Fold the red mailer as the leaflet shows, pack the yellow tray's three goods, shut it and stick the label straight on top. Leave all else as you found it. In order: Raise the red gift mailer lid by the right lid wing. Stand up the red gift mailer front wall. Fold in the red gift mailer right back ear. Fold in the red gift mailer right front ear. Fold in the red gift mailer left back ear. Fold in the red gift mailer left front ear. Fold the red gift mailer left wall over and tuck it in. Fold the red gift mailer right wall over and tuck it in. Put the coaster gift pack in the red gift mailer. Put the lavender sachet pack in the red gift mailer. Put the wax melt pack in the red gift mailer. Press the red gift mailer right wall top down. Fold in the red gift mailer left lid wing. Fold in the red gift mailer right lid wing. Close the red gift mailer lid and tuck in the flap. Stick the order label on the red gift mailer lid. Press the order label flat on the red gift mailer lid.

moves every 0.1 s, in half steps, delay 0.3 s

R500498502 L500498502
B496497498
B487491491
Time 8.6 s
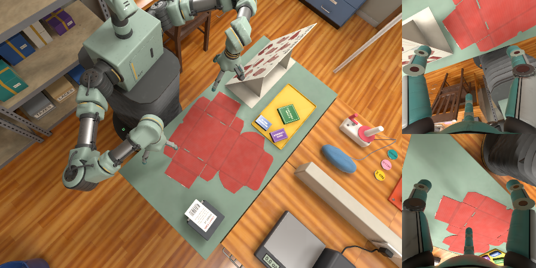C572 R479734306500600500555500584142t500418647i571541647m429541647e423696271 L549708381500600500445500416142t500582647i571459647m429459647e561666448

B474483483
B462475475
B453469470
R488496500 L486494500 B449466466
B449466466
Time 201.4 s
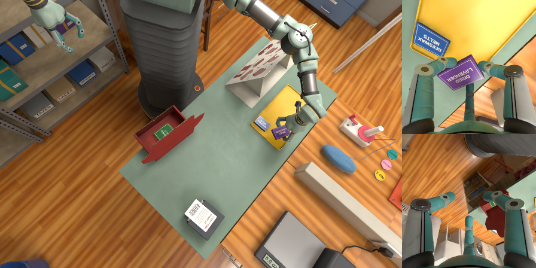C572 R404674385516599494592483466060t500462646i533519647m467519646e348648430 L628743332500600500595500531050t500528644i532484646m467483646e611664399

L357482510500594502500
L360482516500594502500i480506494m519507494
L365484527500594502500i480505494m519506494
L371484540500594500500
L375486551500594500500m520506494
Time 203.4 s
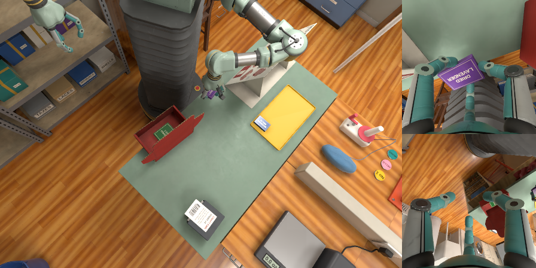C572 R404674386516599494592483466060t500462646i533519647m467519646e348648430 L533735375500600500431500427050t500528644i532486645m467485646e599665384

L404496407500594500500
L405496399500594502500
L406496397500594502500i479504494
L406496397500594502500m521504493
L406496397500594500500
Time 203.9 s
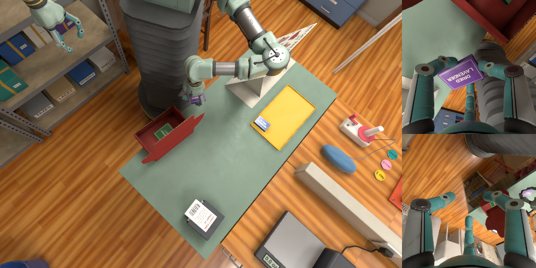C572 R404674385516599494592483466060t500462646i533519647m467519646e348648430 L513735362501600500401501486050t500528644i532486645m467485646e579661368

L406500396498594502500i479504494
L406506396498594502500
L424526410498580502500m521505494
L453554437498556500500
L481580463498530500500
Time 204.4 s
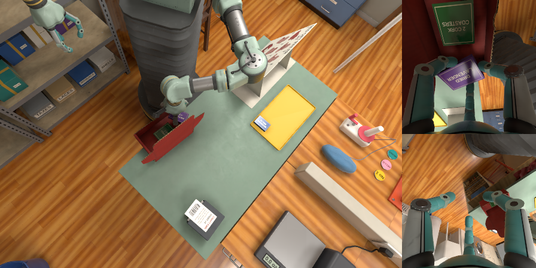C572 R404674386516599494592483466060t500462646i533519647m467519646e348648430 L493735340500600501413500550050t500528644i532486646m468484646e556657358

L503590482
L507582491i478503494
L508562497
L504540501t500498499i489502497m511503497
Lt500501500i500501500m501500500
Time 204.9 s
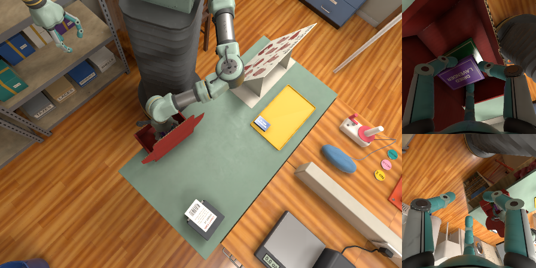C572 R403674386516599494592483466060t500462646i533519647m467519646e348648430 L485748329501600500433500575050t500528644i532486646m468484646e545665357

Lt500502500i501500500m499499500
Lt500503500i502499500m498499500
Lt500504500i502498500m498498500
Lt500510501i505495500m495496500
Lt500510502i504495500m496495500
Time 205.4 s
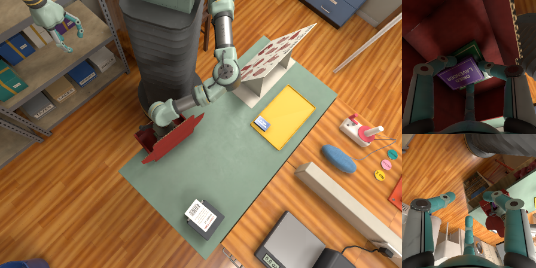C572 R404674386516599494592483466060t500462646i533519647m467519646e348648430 L486756328500600500433500575053t500529644i534485646m466484646e544669357

Lt500509502i502496500m498497500
Lt500505502
Lt500503501i500498500
hold
Lt500501500
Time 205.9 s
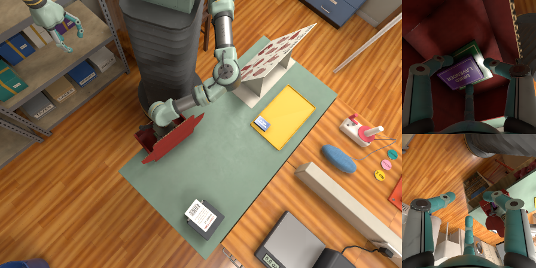C572 R404674386516599494592483466060t500462646i533519647m467519646e348648430 L486756328500600500433500575069t500540645i538480646m461479646e544669357

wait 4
L504498503
hold
hold
L504446503
L505398507500498500500
L513364520500486502500t500495500i494503500m506503500
L530372545500472500500t500499500i499501500m502500500
L553412578502448500500t500494499i492504499m508504499
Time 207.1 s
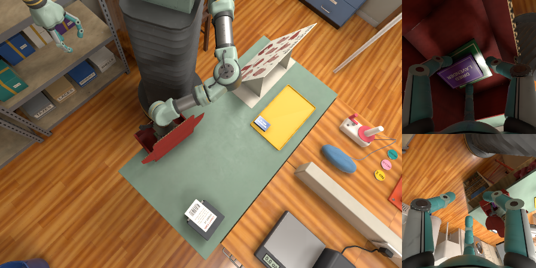C572 R404674385516599494592483466060t500462646i533519647m467519646e348648430 L486749328500600499433501574071t500544646i538478646m461479646e546665357

L576452606502430500500t500501500i501499500m499499500
L594486621502416500500
L603498624502412500500i504498501
L610498619500410500500
L615498612500408500500t500501500
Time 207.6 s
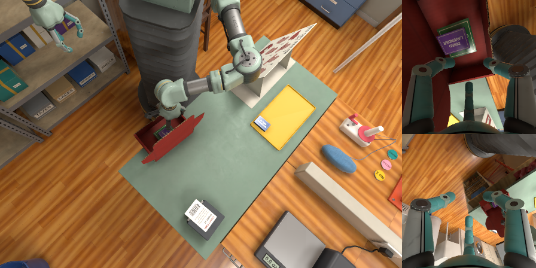C572 R404674386516598494592483466060t500462646i533519647m467519646e348648430 L494733341500600499415500552063t500540646i534480646m466481646e558654359

L618498606502408500500
L621500596502408500500
L623500572502406500500
L623500542502406498500
L624500498502406498500
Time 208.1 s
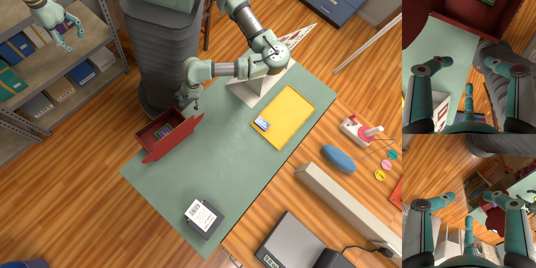C572 R404674386516599494592483466060t500462646i533519647m467519646e348648430 L520733366499600499401499484068t500542646i537479647m464479646e588659374

L623502459500406498500
L620504426500408500500
L618504408500408500500
L616504397500410500500
L618502394500410498500
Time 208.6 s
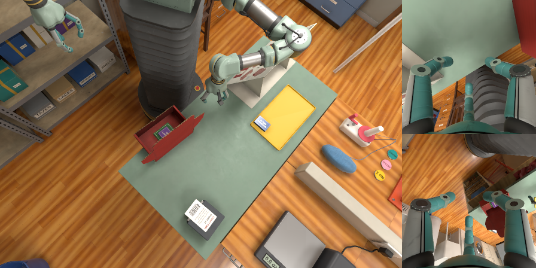C572 R404674386516599494592483466060t500462646i533519647m467519646e348648430 L545734366500600500433500426068t500542646i537479647m464479646e608659393

L619504400498410498500
L624506411498408498500
L629512432498406500500
L634516455498406500500
L639524488498406500500
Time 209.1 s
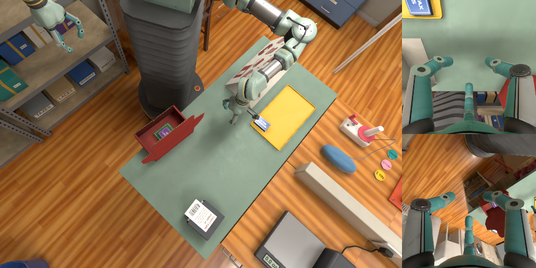C572 R404674385516599494592483466060t500462646i533519647m467519646e348648430 L567735346500600501485500401068t500542646i537479647m464479646e611659398

L641528516498408498500
L644534541500410498500
L634534552500418500500
L597524542498442500500
L551510526498468500500
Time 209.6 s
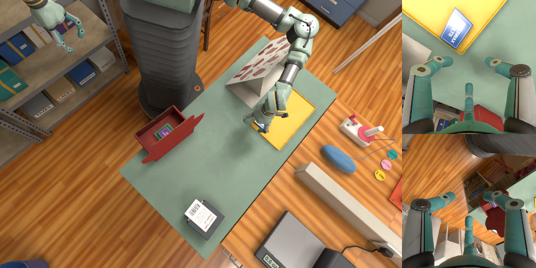C572 R404674385516599494592483466060t500462646i533519647m467519646e348648430 L595740340500600500549500413068t500542646i537479647m464479646e614659404

hold
hold
hold
hold
hold
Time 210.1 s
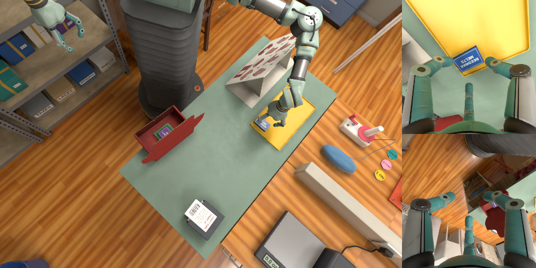C572 R404674386516599494592483466060t500462646i533519647m467519646e348648430 L610744347499600500575500434068t500542646i537479647m464479646e618658412

hold
L497496504
hold
hold
hold
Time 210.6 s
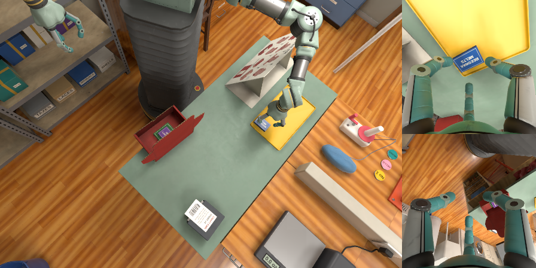C572 R404674386516599494592483466060t500462646i533519647m467519646e348648430 L610744347500600500574500433068t500542646i537479647m464479646e618658412

L497528504500502500500t500501500i501499500m499499500
L497556504
L497570506500504500500
L499562504
L500548502
L500538502
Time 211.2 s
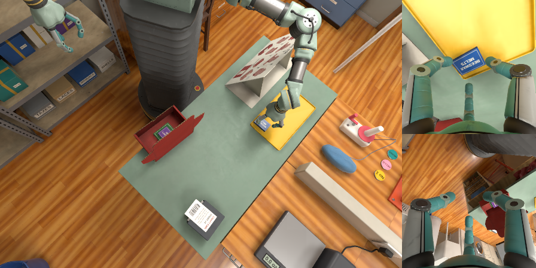C572 R404674386516599494592483466060t500462646i533519647m467519646e348648430 L610749347500600500574500433070t500543646i537478647m463479646e618659411

L497522504
hold
hold
Lt500496500i496502500m503502500
Lt500495500i496503500m504502500
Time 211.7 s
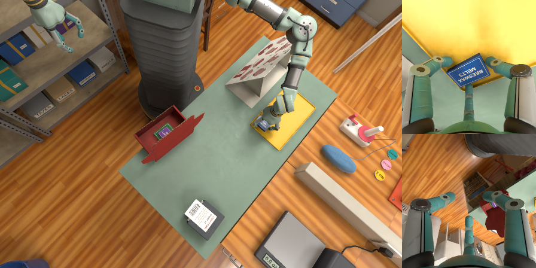C572 R404674385516599494592483466060t500462646i533519647m467519646e348648430 L610759347499600500573500432070t500543646i537478647m463478646e616663408

Li496503500
Lt500495500i496503500m504502500
Lt500495500i496502500m504502500
Lt500501500i495502500m499500500
Li495502500
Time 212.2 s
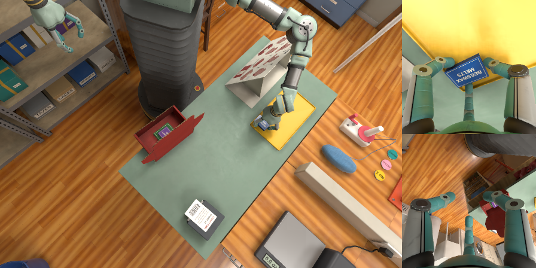C572 R404674385516599494592483466060t500462646i533519647m467519646e348648430 L610759347500600500573500432061t500538646i533481647m466480646e616663408

Lt500496499i496502499m504502499
Lt500488498i489506496m514507497
Lt500482495i482510492m521512493
L498494502t500483495i480511491m522512492
L498476502t500488496i479509492m522511492
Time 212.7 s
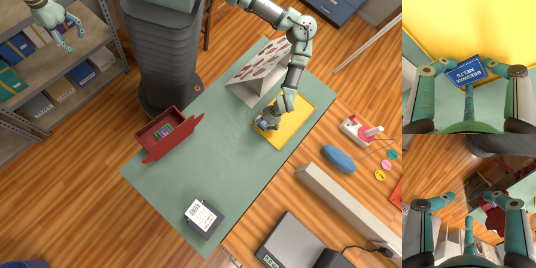C572 R404674386516599494592483466060t500462646i533519647m467519646e348648430 L610759347500600500573500432057t500537646i529483647m466481646e616663408

L498452502t500492497i479506492m523508492
L500416502t500495498i478504492m524506492
L500396502i478503493m525506492
L498414502i478502493m525505492
L497450504t500496499m524505493
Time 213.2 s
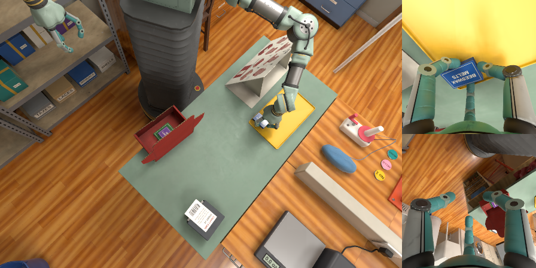C572 R404674385516599494592483466060t500462646i533519647m467519646e348648430 L610755347500600500573500432044t500526644i528489645m468486645e616662409

Li476501492
L500494502t500497499m524505492
hold
Lt500498499i477501492m524504492
L473492490500514500500t500499500i478500492
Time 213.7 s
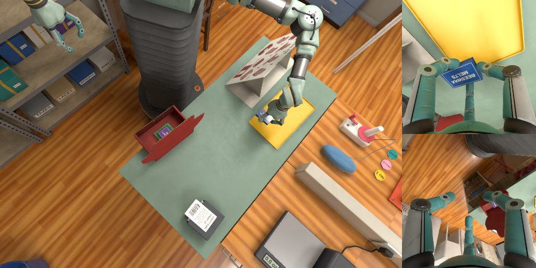C572 R404674386516599494592483466060t500462646i533519647m467519646e348648430 L610743347500600500573500432044t500524644i527487645m468484646e618658413

L430484468500540498500i477501492
L386476451500568500500i477501492e469508433
L360472449500584498500t501500500m525503492
L355472471500592500500
L354474503500594500500t500501500i477501492
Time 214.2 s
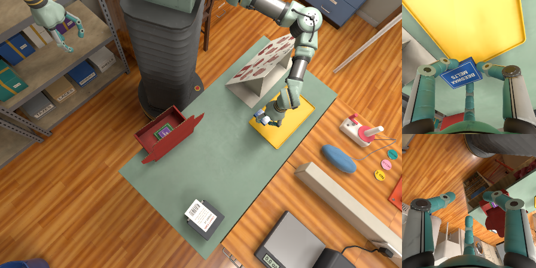C572 R404673386516599494592483466060t500462646i533519647m467519646e348648430 L605742344500600500565500424045t500525644i528486646m468484646e618659411

L361480543500594500500t500494498i482509493m520510493
L368484576500594500500
L375488599500592500500t500495498
L379490610500590500500i481506493m520507493
L382490614500588502500i481505493
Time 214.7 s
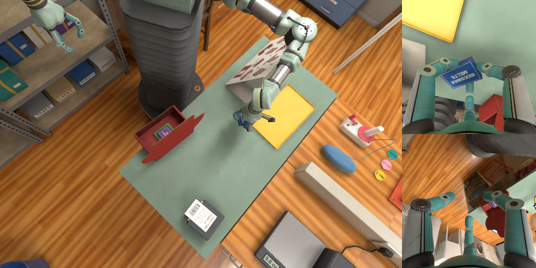C572 R404674385516599494592483466060t500462646i533519647m467519646e348648430 L573737343500600500499500400043t500525644i528488645m469485646e612659400

L382492614500588502500
L383492610502588500500e467506451
L380492602502590500500e449508430
L380492578502592500500i480505493m521506493e430508411
L377492541502594500500i480504493
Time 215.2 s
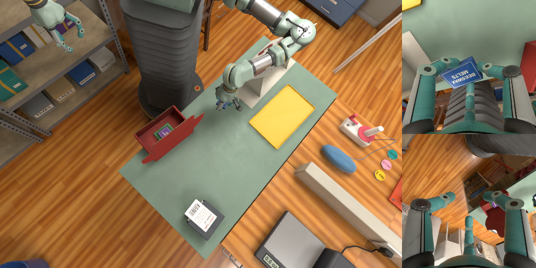C572 R404674386516599494592483466060t500462646i533519647m467519646e348648430 L548736366500600499439499421044t500525644i529488645m468486646e609660396

L378494492500596500500
L380496446500594500500i479504493
L384496410500592500500m521505493
L388496391500590502500
L391496385500588502500
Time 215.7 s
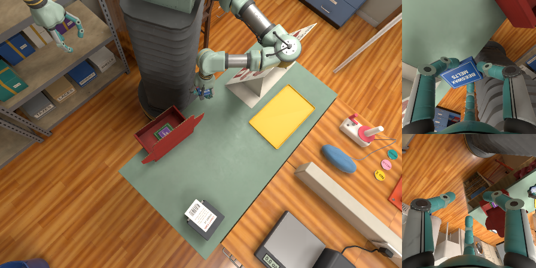C572 R404674386516599494592483466060t500462646i533519647m467519646e348648430 L523735372501600500403500476044t500525644i529488645m468486646e591661376

L392496383500588502500
L392496383500588500500
L392496381500588500500m522505493
L403508391498580502500i478503493
L421532406498568502500i478503492
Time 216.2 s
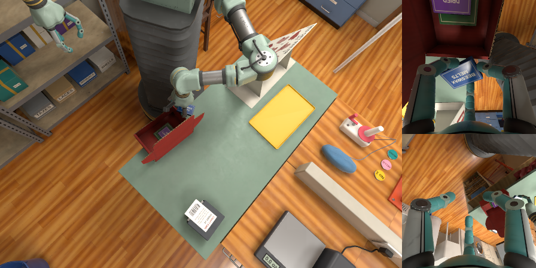C572 R404674386516599494592483466060t500462646i533519647m467519646e348648430 L500735348500600500407500538044t500525644i529487646m469486646e567657362

L449558432498548502500
L478578458m522505493
L499578482
L507564495
L506540501t500498499i489503497m511503497
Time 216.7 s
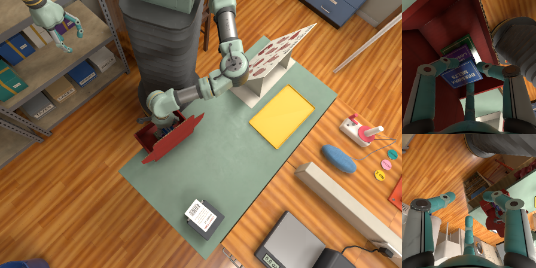C572 R403674386516599494592483466060t500462646i533519647m467519646e348648430 L485743330500600501432500574044t500524644i528487646m468485646e546660356

L504520503t500501500i500501500m501500500
Lt500502500i501499500m499499500
Lt500502500i502498500m498499500
Lt500503500i502498500m497498500
Lt500510501i505495500m495496500
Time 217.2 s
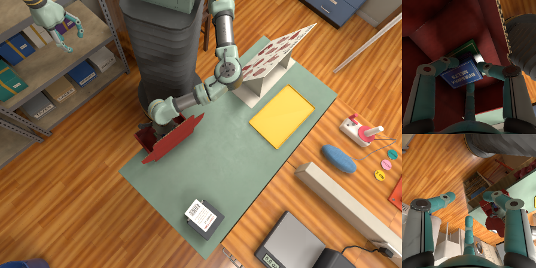C572 R404674386516599494592483466060t500462646i533519647m467519646e348648430 L485752329500600500433500574047t500526644i530487646m467485646e545666357

Lt500511502i504495500m496495500
Lt500509502m500497500
Lt500505501i501498500
Lt500503501
Li500499500
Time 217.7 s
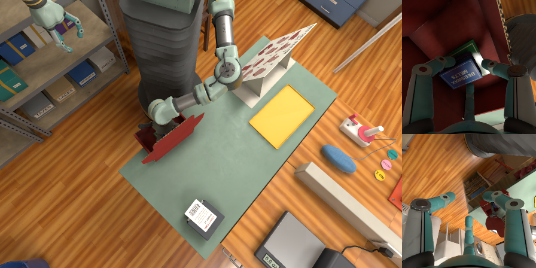C572 R404674386516599494592483466060t500462646i533519647m467519646e348648430 L485752329500600500433500574064t500537646i535481646m463480646e545666357

hold
Lt500501500
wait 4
L504498503
hold
hold
L501466504
L495434507t500505500i505497500m497497500
L473416518t500513500i512493500m489493500
L447426533500496500500t500516500i514492500m486492500
L416454549500494500500
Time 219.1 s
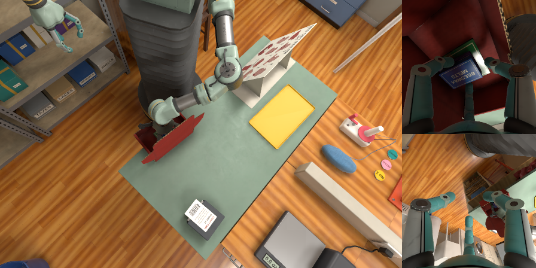C572 R404674386516599494592483466060t500462646i533519647m467519646e348648430 L486750329500600500433500574066t500541646i535480646m464480646e546664357

L393478557500490500500
L380494563500488500500
L380504563500488500500
L402524552500490500500
L430546538
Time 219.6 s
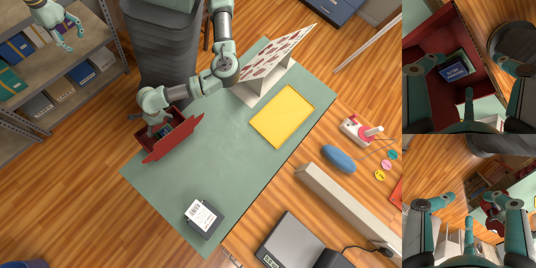C572 R404674386516599494592483466060t500462646i533519647m467519646e348648430 L471739336500600500430500572098t500558646i549472646m450472646e534659355

L465570521500496500500
L491576507
L509560495
L518532486500500502500
L520508485
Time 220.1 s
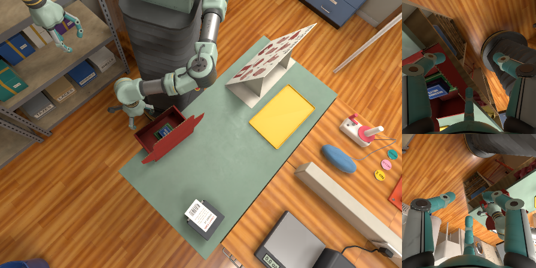C572 R403674386516599494592483466060t500462646i533519647m467519646e348648430 L454747345501600500426501568099t500558646i550472646m450472646e520666357

L523498483
L523496483
L523496481
L525498483
L522490487500498500500t500494500i495502500m504502500
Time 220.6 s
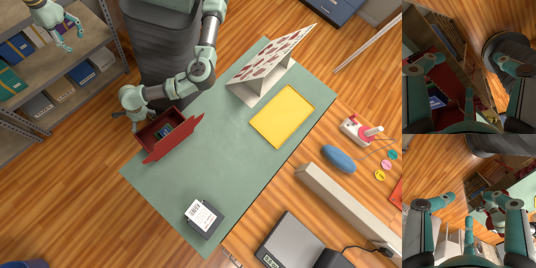C572 R404674386516599494592483466060t500462646i533519647m467519646e348648430 L457753342500600500426500568099t500558646i550472646m450472646e522669357

L511456508500490500500t500486500i489506500m511506500
L500414530502478502500i489506500m511506500
L509384548503456505500t500491500i489506500m511506500
L533374553507434507500t500500501i498501500m502501500
L555374554509418507500t500491499i489506498m511506498e592450495
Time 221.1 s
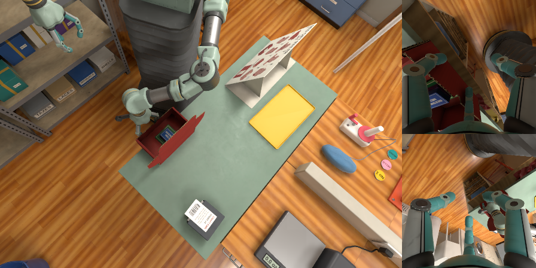C572 R404674385516599494592483466060t500462646i533519647m467519646e348648430 L461750340500600500424500566083t500548647i543475646m456475646e526666356

L565374552509410507500t500497500i497501500m503501500e597458502
L568376546509410507500t500495500i497502501m504502501
L567374540511410508500t500489498i488507498m512507498
L566378532511410506500t500498500i500500501m501501500
L567380524513410506500
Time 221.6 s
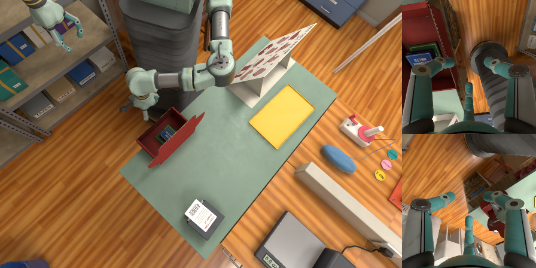C572 R404674386516599494592483466060t500462646i533519647m467519646e348648430 L468725350494600503403494522061t500540646i533481646m467480646e543655356

L569378512516410504500t500505501i506497501
L570378502515410506500
L572380492518410505500
L573382484520412505500
L572380474520412505500
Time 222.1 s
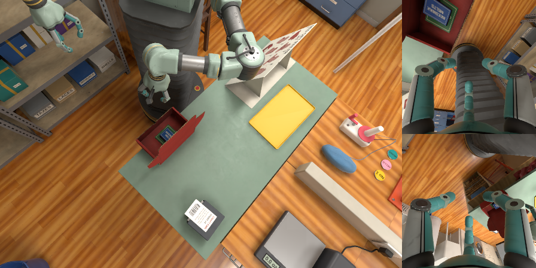C572 R404674386516599494592483466060t500462646i533519647m467519646e348648430 L481700355487599505409490459058t500537647i532481647m468482646e561645360

L573380470520412505500
L574382466520412505500
L569388470520416505500
L550420479514440504500
L528454490508468501500
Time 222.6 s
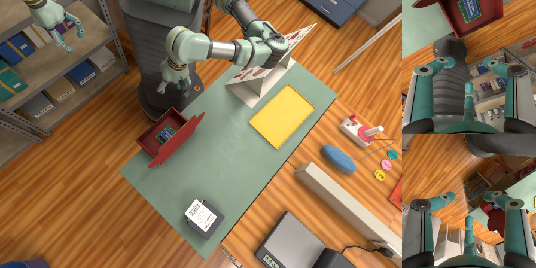C572 R404674386516599494592483466060t500462646i533519647m467519646e348648430 L495676351479598506452495412059t500538647i533481647m468481646e574636366

hold
hold
hold
L499498504
B501498503
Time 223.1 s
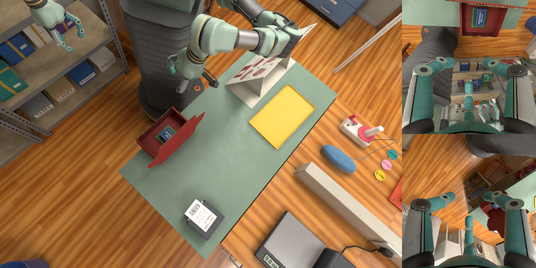C572 R404674386516599494592483466060t500462646i533519647m467519646e348648430 L503663347475596506483502401059t500538647i533481647m468481646e578632369

B505493513
B511485528
B517476543
B522469556
B526464566
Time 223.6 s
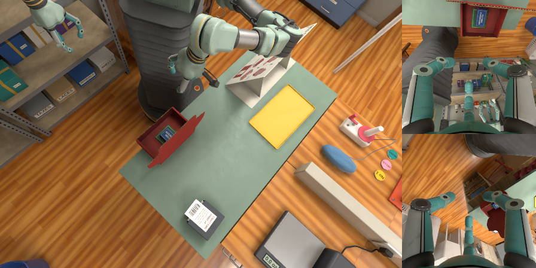C572 R405673384516599494593483468060t500462646i533519647m467519646e346648424 L505663347475597506485502401059t500538647i533481647m468481646e578632371

B530460573
B532457578
B532457580
B531459578
B529462572
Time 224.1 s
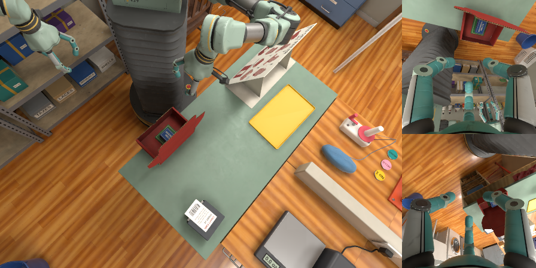C572 R404674362517599498597483486060t500462646i533519647m467519646e340648394 L509664345474597501504502400059t500538647i533481647m468481646e578632382

B526466563
B521471552
B515478539
B509487525
B504494512
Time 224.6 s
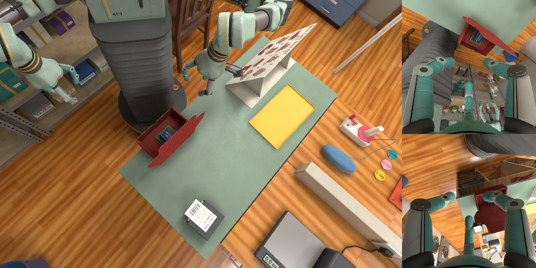C572 R412674334517599502598483511060t500462646i533519647m467519646e342648349 L518664345475597494530502405059t500538647i533481647m468481646e575632399

B501492511
B500483522
B501472539
B503462553
B505453564
